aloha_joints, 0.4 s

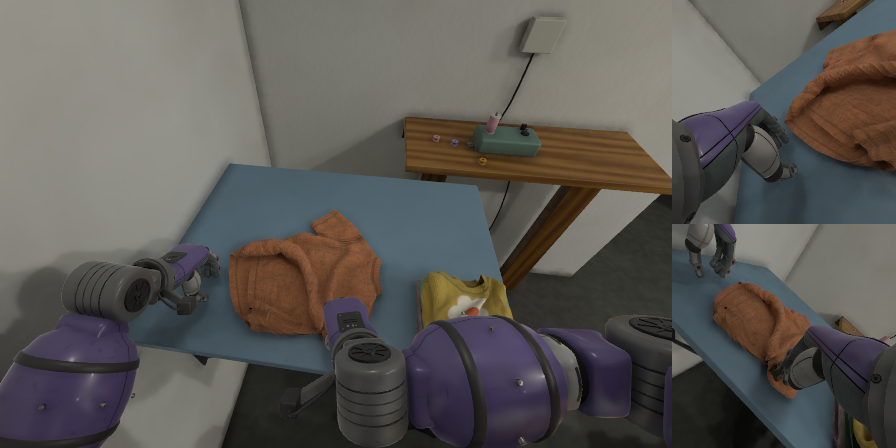R joints 73 25 -99 127 4 -92 87, 341 33 42, 8 2 -100, 96 27 8, 0, tips 13 53 120, 23 50 126, 3 47 125, -13 47 122. L joints 10 20 12 123 21 -70 4, 417 301 33, 9 0 -100, -99 -5 -9, 34, tips 15 -22 124, 21 -71 125, 4 -70 125, -13 -71 122. Torso joints 459. Base. Head 8 48. Camera 152 11 544, 66 9 -74, 14 -99 0
[0.169, 0.351, 0.210, 2.147, 0.363, -1.220, 0.075, 0.35, 0.015, -0.022, 0.124, 0.021, -0.071, 0.125, 0.004, -0.070, 0.125, -0.013, -0.071, 0.122, 1.273, 0.432, -1.722, 2.223, 0.076, -1.598, 1.520, 0.00, 0.013, 0.053, 0.120, 0.023, 0.050, 0.126, 0.003, 0.047, 0.125, -0.013, 0.047, 0.122, 0.459, 0.000, 0.000, 0.000, 0.139, 0.836]

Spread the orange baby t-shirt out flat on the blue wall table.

[0.216, 0.389, 0.223, 2.195, 0.402, -1.315, 0.092, 0.34, 0.015, -0.023, 0.124, 0.021, -0.071, 0.125, 0.004, -0.071, 0.125, -0.013, -0.070, 0.122, 1.272, 0.433, -1.722, 2.224, 0.075, -1.598, 1.521, 0.00, 0.021, 0.083, 0.099, 0.018, 0.022, 0.110, 0.006, 0.034, 0.118, -0.013, 0.048, 0.122, 0.459, 0.000, 0.000, 0.000, 0.139, 0.836]
